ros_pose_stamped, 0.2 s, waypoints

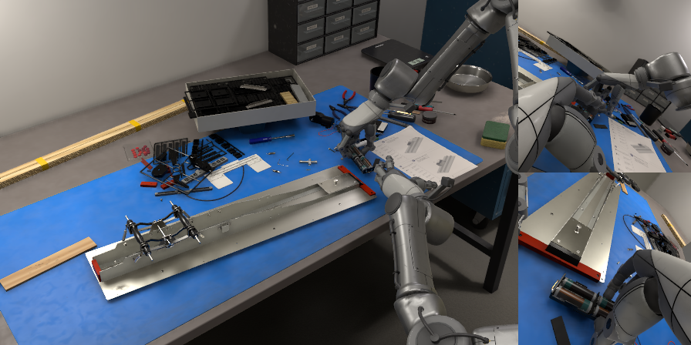R 344 -614 773, 0 0 -100, 99 15 0, 15, tips 16 29 122, 18 71 123, 7 49 67, -11 47 60. L 267 -437 826, -60 -74 -30, -73 66 -15, 104, tips 9 10 133, 25 -112 135, 6 -113 135, -11 -113 132. Camera 827 716 1696, -13 -81 -57, -98 18 -2
right_pose: {position: {x: 0.3438, y: -0.6145, z: 0.7732}, orientation: {x: 0.653, y: 0.758, z: 0.001, w: 0.002}}
right_gripper: {position: 0.0151}
right_thumb: {thumb_x: 0.0161, thumb_y: 0.0288, thumb_z: 0.1219}
right_index: {index_x: 0.0183, index_y: 0.0713, index_z: 0.1233}
right_middle: {middle_x: 0.0067, middle_y: 0.0489, middle_z: 0.0674}
right_ring: {ring_x: -0.0107, ring_y: 0.0471, ring_z: 0.0601}
left_pose: {position: {x: 0.2665, y: -0.4375, z: 0.8259}, orientation: {x: 0.286, y: -0.754, z: 0.296, w: 0.512}}
left_gripper: {position: 0.1037}
left_thumb: {thumb_x: 0.0087, thumb_y: 0.0101, thumb_z: 0.1330}
left_index: {index_x: 0.0249, index_y: -0.1124, index_z: 0.1349}
left_middle: {middle_x: 0.0065, middle_y: -0.1126, middle_z: 0.1353}
left_ring: {ring_x: -0.0114, ring_y: -0.1127, ring_z: 0.1317}

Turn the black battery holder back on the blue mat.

right_pose: {position: {x: 0.3421, y: -0.6191, z: 0.7795}, orientation: {x: 0.623, y: 0.782, z: 0.001, w: 0.001}}
right_gripper: {position: 0.0000}
right_thumb: {thumb_x: 0.0170, thumb_y: 0.0410, thumb_z: 0.1186}
right_index: {index_x: 0.0199, index_y: 0.0599, index_z: 0.1188}
right_middle: {middle_x: 0.0068, middle_y: 0.0485, middle_z: 0.0676}
left_pose: {position: {x: 0.2667, y: -0.4375, z: 0.8259}, orientation: {x: 0.286, y: -0.754, z: 0.296, w: 0.512}}
left_thumb: {thumb_x: 0.0088, thumb_y: 0.0099, thumb_z: 0.1331}
left_ring: {ring_x: -0.0119, ring_y: -0.1128, ring_z: 0.1316}
